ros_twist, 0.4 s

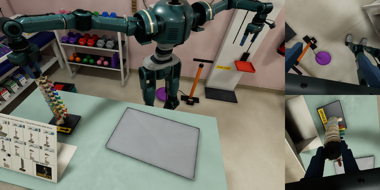R 82 -800 396, 0 0 -100, -69 72 0, 30. L 294 469 366, 1 0 -100, 0 -100 0, 110. Base. Camera 820 -665 840, -61 36 -70, 49 87 2

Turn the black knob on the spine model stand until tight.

right_twist: {linear: {x: 0.000, y: 0.000, z: 0.000}, angular: {x: 0.00, y: 0.00, z: -2.17}}
right_gripper: {position: 0.025}
left_twist: {linear: {x: 0.000, y: 0.000, z: 0.000}, angular: {x: 0.00, y: 0.00, z: 0.00}}
left_gripper: {position: 0.110}
cmd_vel: {linear: {x: 0.000, y: 0.000}, angular: {z: 0.000}}
